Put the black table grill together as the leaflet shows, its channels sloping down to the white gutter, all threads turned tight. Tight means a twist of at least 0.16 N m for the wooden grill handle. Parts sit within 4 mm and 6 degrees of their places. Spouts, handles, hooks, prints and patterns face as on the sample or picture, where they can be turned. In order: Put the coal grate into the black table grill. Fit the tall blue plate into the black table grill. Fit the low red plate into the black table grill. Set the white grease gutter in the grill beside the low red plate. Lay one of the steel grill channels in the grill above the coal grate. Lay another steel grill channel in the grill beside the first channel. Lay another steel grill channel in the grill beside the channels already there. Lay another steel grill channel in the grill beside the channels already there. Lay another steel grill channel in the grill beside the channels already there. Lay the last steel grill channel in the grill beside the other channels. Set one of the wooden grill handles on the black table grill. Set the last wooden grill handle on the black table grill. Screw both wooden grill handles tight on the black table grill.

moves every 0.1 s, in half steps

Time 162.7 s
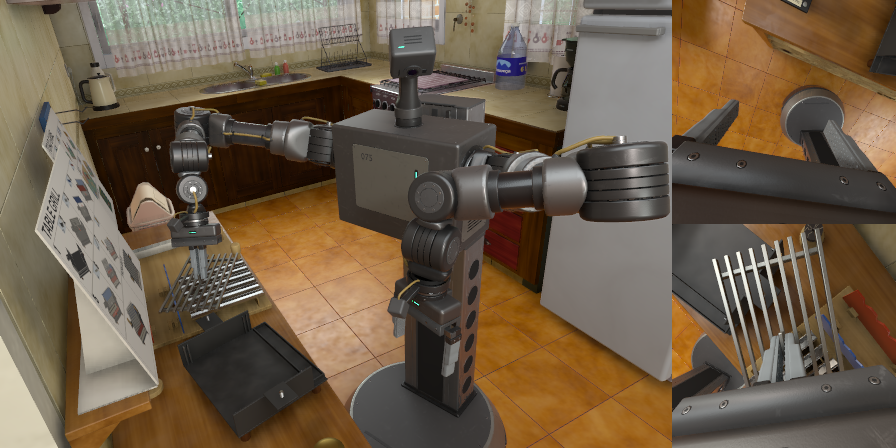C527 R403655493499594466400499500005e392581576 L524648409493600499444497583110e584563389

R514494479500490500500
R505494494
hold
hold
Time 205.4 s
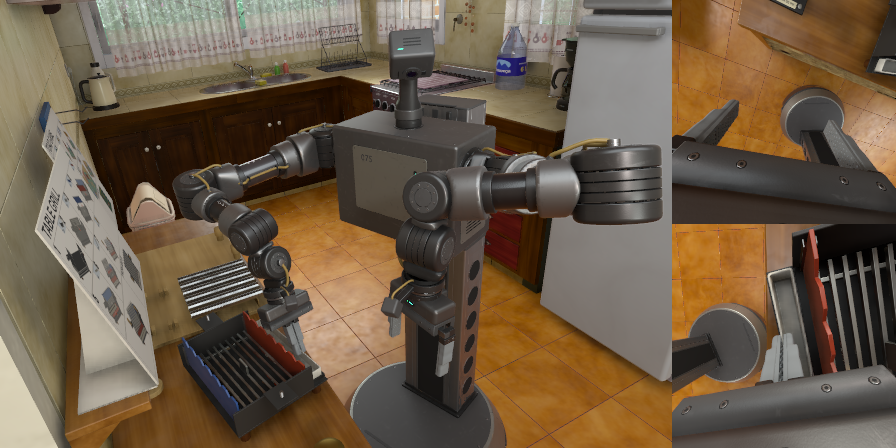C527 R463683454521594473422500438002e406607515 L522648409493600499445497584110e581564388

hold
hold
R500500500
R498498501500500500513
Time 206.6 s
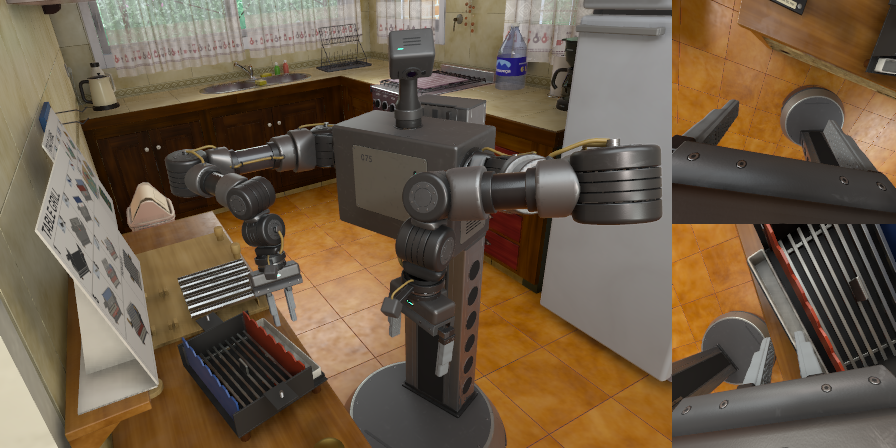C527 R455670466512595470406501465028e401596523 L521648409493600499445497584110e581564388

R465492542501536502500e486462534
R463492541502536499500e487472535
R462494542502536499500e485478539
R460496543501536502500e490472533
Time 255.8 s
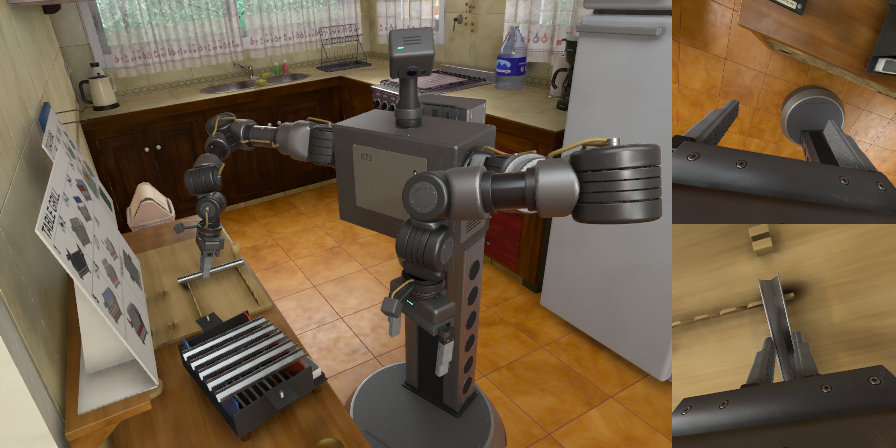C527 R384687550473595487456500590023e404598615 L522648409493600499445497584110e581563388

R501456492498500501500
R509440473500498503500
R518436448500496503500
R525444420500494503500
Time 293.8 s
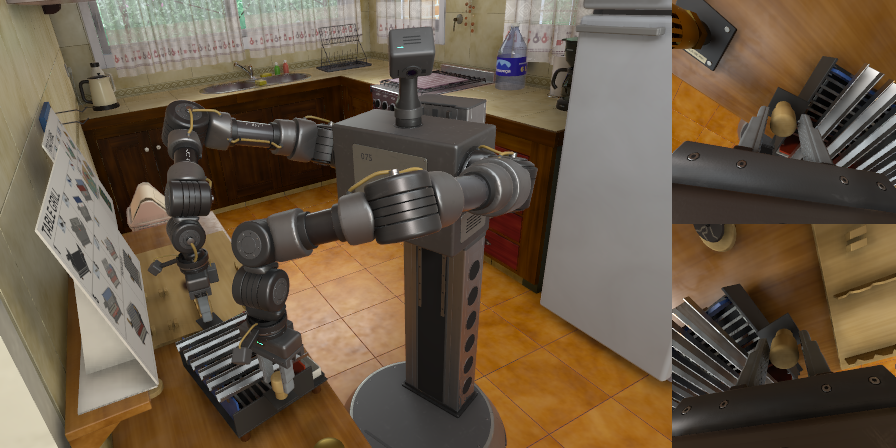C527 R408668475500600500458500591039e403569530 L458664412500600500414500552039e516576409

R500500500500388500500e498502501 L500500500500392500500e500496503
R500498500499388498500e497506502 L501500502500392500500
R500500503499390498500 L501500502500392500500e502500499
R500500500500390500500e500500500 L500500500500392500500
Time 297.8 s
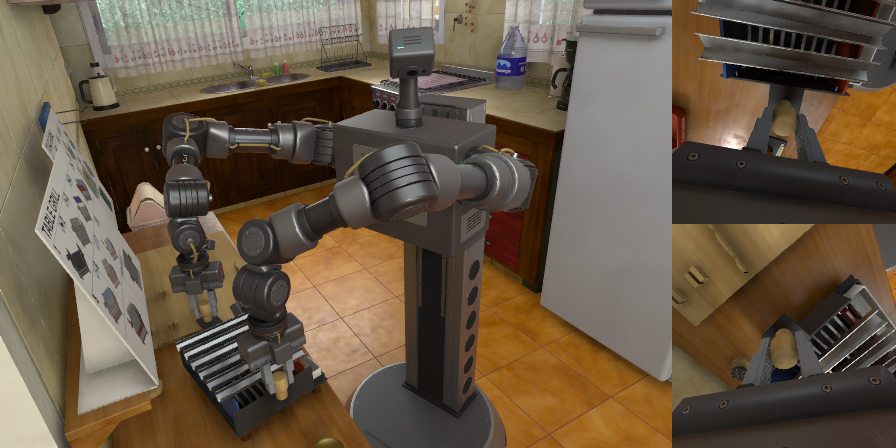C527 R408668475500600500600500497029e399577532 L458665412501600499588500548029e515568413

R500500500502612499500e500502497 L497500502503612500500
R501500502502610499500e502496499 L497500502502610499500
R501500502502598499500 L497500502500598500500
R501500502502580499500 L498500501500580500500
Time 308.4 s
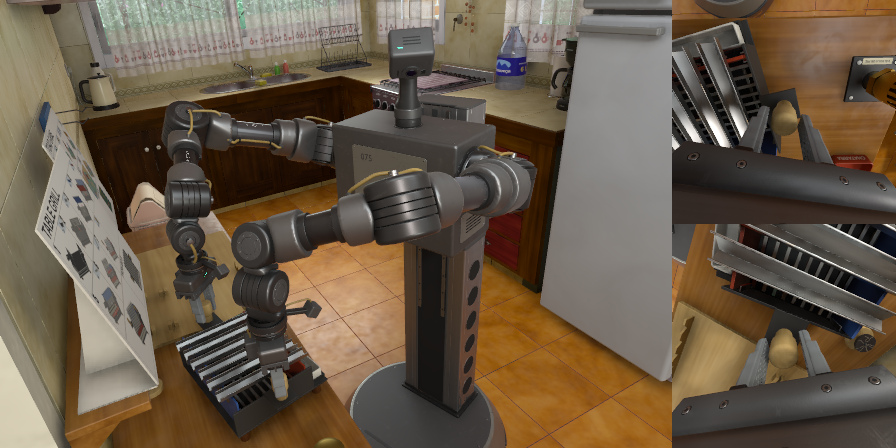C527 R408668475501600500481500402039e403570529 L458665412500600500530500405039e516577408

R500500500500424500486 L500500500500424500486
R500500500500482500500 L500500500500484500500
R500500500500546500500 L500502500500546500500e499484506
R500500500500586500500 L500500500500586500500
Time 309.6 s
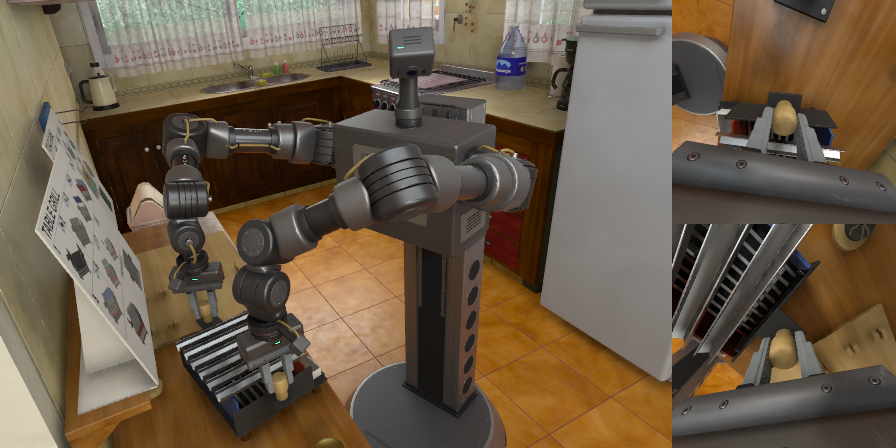C527 R408669475501600500400501505029e399577531 L458665413500600500410500457029e515569413

R500500500500610500500e500496500 L499500498500610500500e502502499
R500500500503610500500 L499500498500610500500
R500500500503610500500e500504500 L499500498500610500500e500500500
R500500500500612500500e502496499 L499500498500612500500e500506497
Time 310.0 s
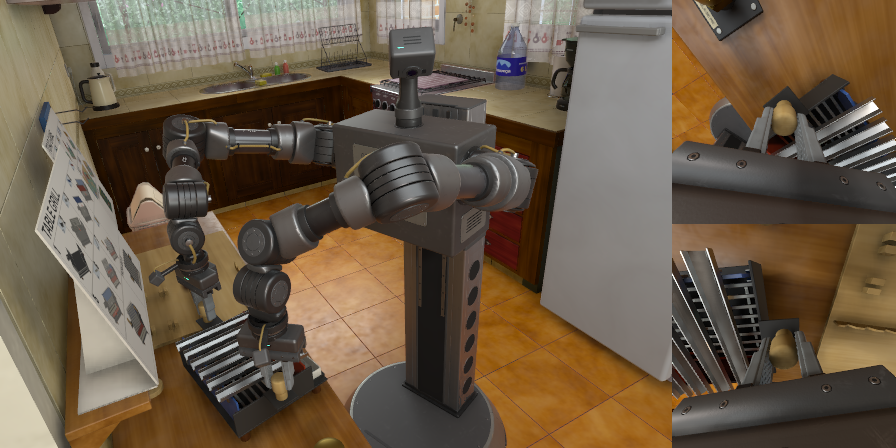C527 R408669475501600500434501575029e399578531 L458665413500600500406500535029e515568413

R500500500503612500500 L499500498500612500500
R500500500503610500500e500504497 L499500498500610500500e497500502
R500500500502612499500e503494498 L497500500500612500500e498508497
R500500500503612500500 L497500500500612500500
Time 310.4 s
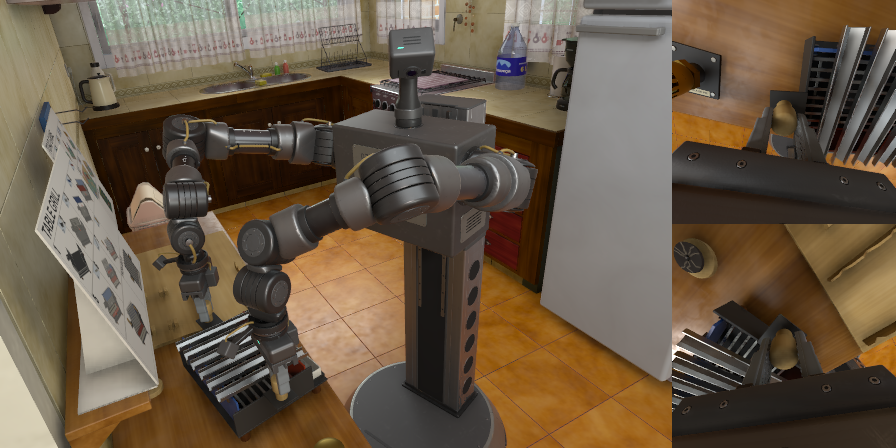C527 R408669475501600499509500600029e399578532 L458665413501600500461500592029e515569412

R500500500503610500500e502498496 L497500500500610500500e498500501
R500500500502612499500e504494495 L497500500500610500500
R500500500502610499500 L497500500501610502500e498500501
R500500500502610499500e500502497 L497500500501610502500e500506497
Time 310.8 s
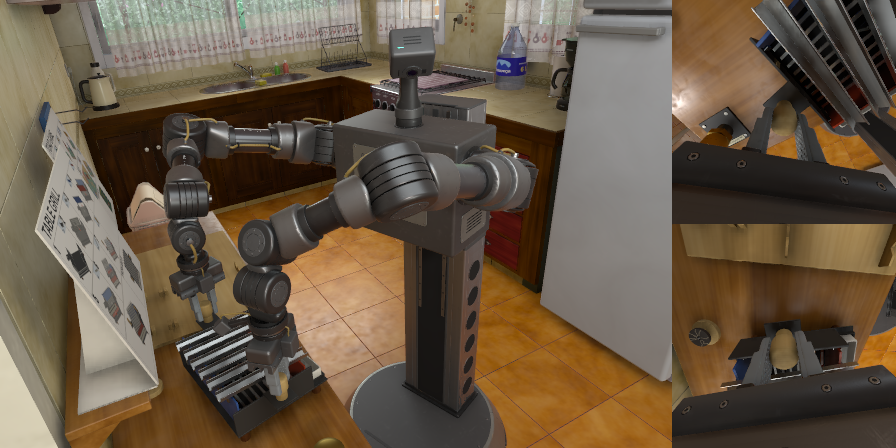C527 R408669475500600499578500562029e399578532 L458665412501600500540500592029e515568413

R500500500502610499500e502498496 L497500500502612499500e499504498
R500500500502610499500 L497500500503610500500e498500501
R500500500502612499500e500502497 L498500501503612500500e499502498
R500500500502612499500e502496499 L498500501502612499500
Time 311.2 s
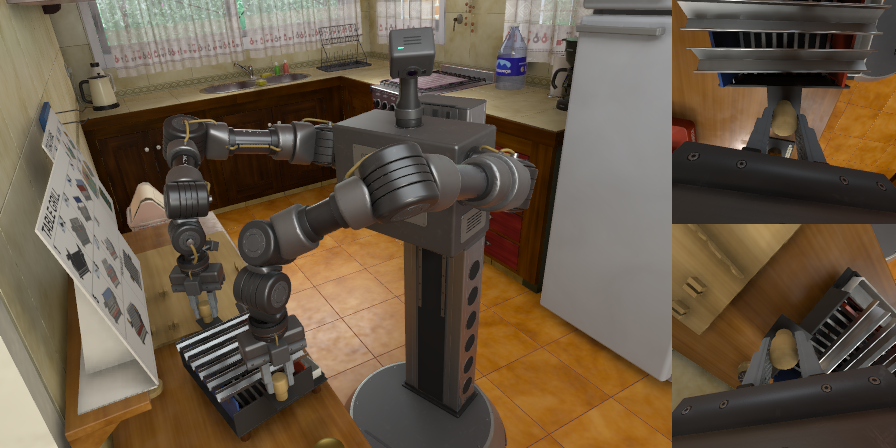C527 R408669475500600500599500487029e399578531 L458665412500600500594500535029e515568413

R500500500502606499500 L498500501502606499500
R501500502500488500500 L500500500500486500500
R501500502
hold
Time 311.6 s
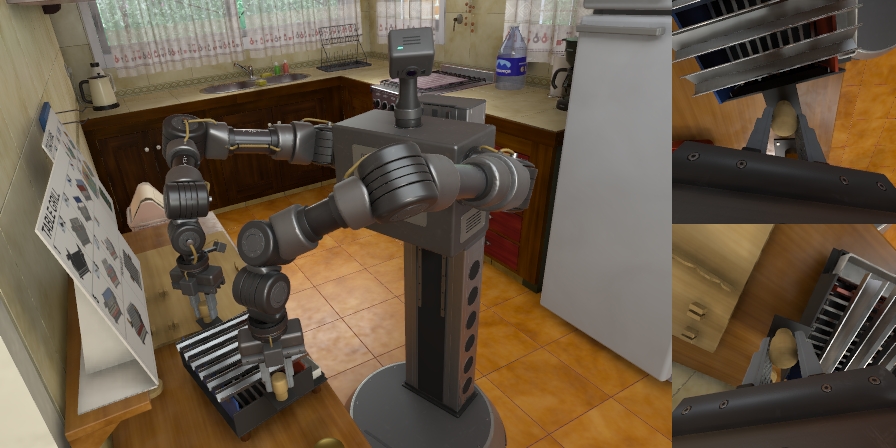C527 R408669475500600500596500472029e400577531 L458665412501600500598499522029e515568413

hold
hold
R501500502500526500504 L500500500498528501504
R501500502500554500500 L500500500498556501500
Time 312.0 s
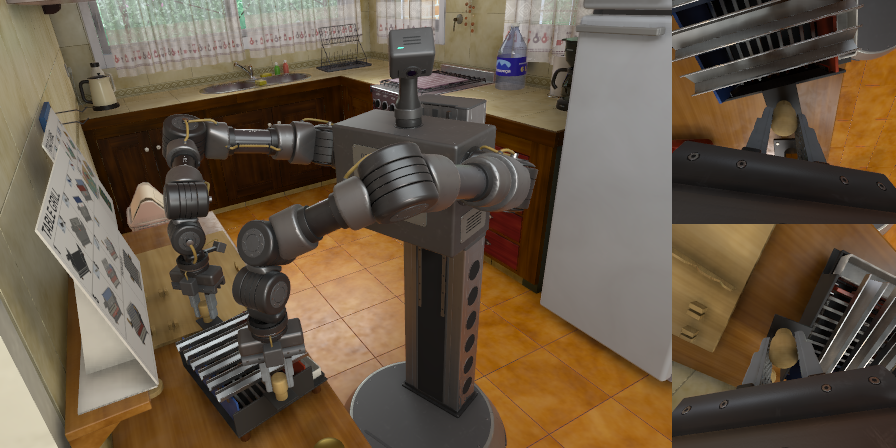C527 R408669475500600500594500466029e399578531 L458665412501600500599499515029e515568413

R501500502500568500500 L500500500500568500500
R501500502500566500500e500500500 L500500500500566500500
R501500502500544500500 L500500500500544500500
hold
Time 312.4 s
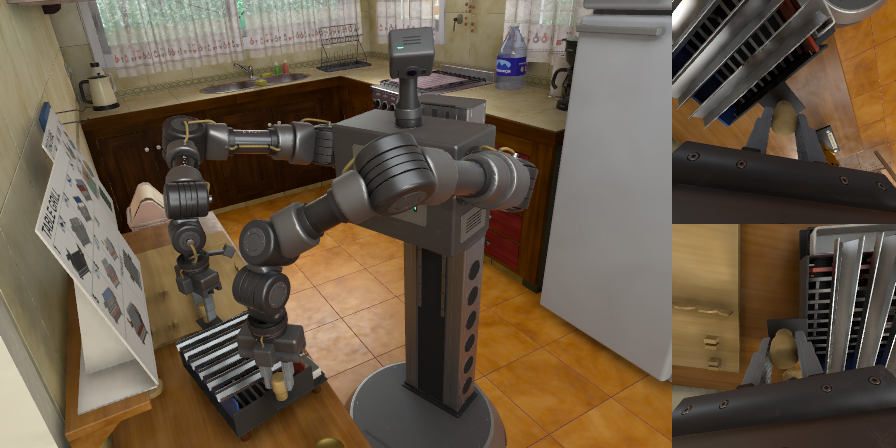C527 R408669475500600500574500432029e399578531 L458665412501600500597499475029e514565415

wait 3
R500500500500504500500
hold
hold
R500500500500504500514 L501500502500504500515
hold
hold
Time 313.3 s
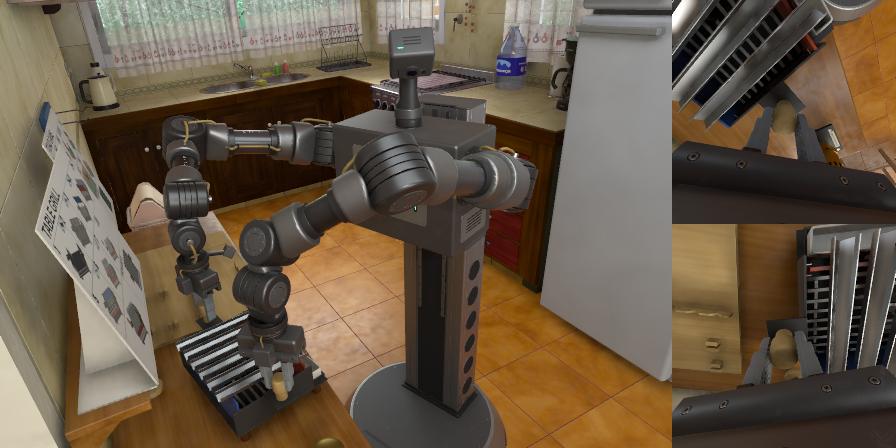C527 R408669475500600500572500431034e399579532 L458665412500600500596499473031e514565415

hold
hold
hold
R500488500 L500492500
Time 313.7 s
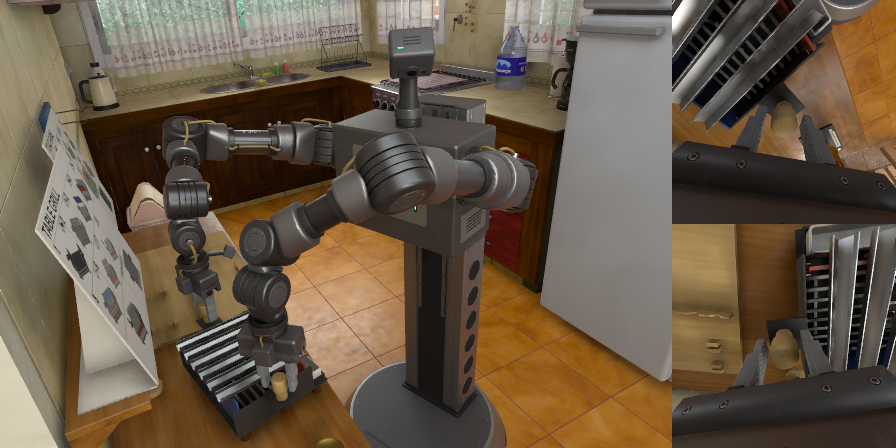C527 R408669475500600500571500430043e399579532 L458665412501600500596499472044e514565415

R500468500 L500476500
R502452499501498502500e510460500 L501464502500498500500
R503444500e516446498 L503460500500496500500
R502434503503496500500e520438503 L508454497500494500500
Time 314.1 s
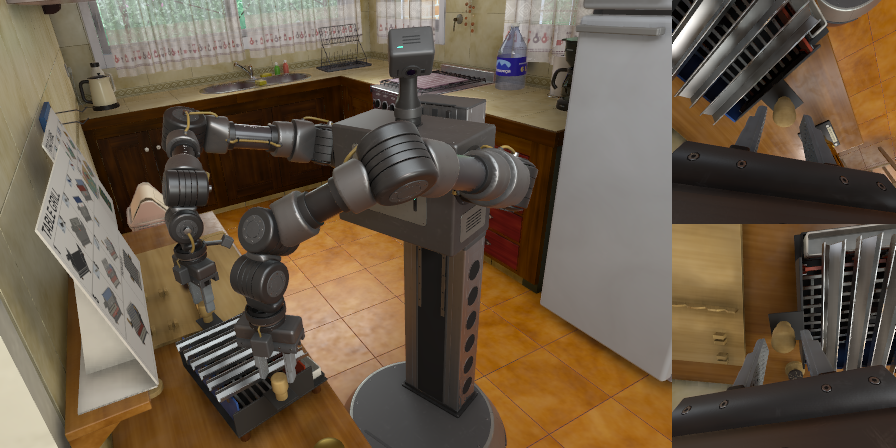C527 R408660475499600500572501431043e401571532 L458659413501600500596499473044e516561416

R503420510503494500500e524428512 L514442492500492500500
R506422534501490502500e518428534 L531440481500488500500
R511440567501484502500e503444566 L558448468500482500500
R512468581500484500500e490472579 L569466462500480500500
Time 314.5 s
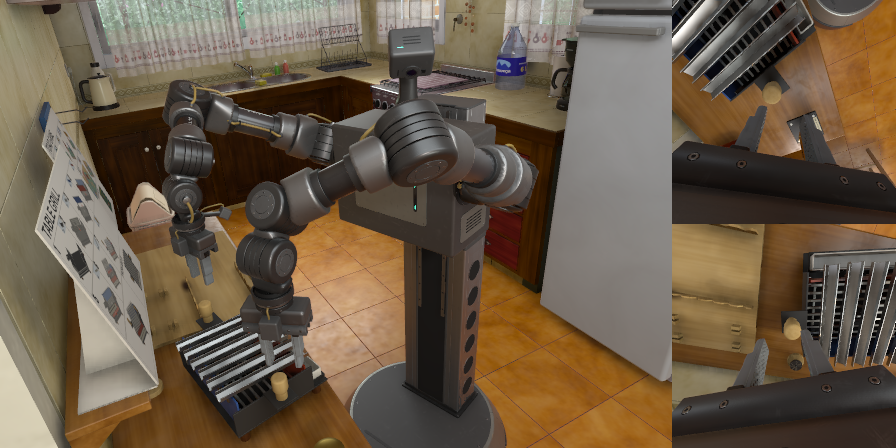C527 R409645482498600501577502436043e404557540 L465647408500600500598500482044e524553414

R509494571500486497500 L558484468500484500500
R504506545500492497500 L537496476500490500500
R500506520 L516500488
hold
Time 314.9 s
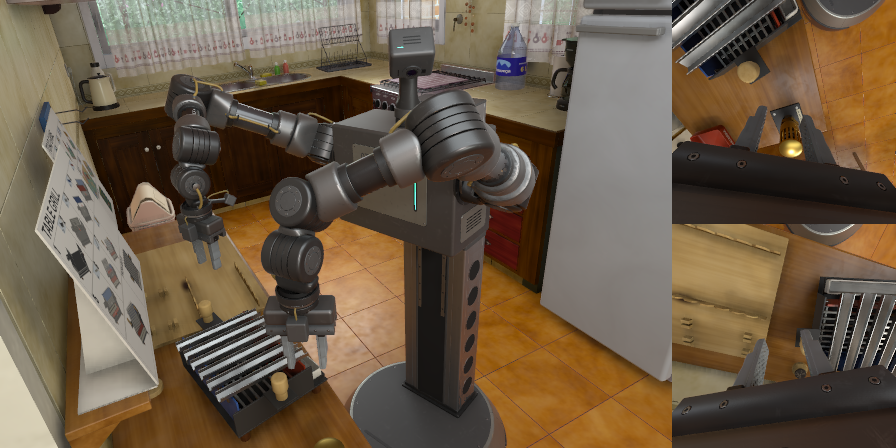C527 R410645493499600501581501441043e401557550 L474645403500600500600500490044e533550409

hold
hold
hold
hold
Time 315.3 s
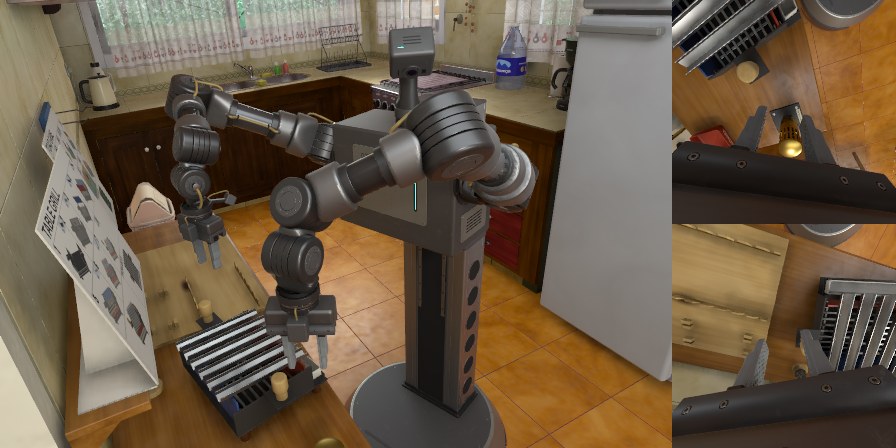C527 R411645493499600501581501441043e401557550 L474645404500600500600500490044e533550409

hold
hold
hold
hold
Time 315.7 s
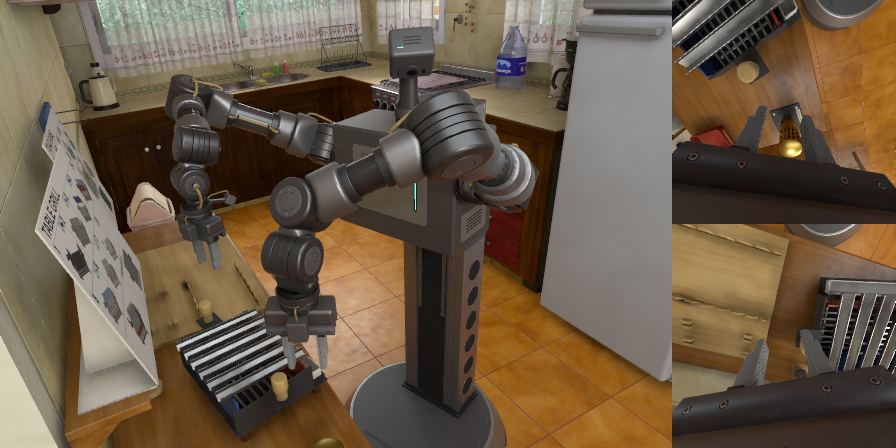C527 R411645493499600501581501441043e401557550 L474645404500600500600500490044e533550409

hold
hold
hold
hold
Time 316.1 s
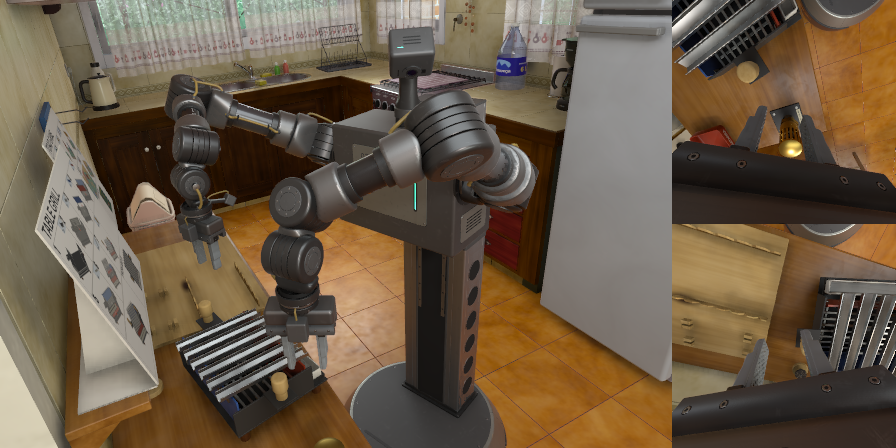C527 R411645493499600501581501441043e401557550 L474645404500600500600500490044e533550409

done
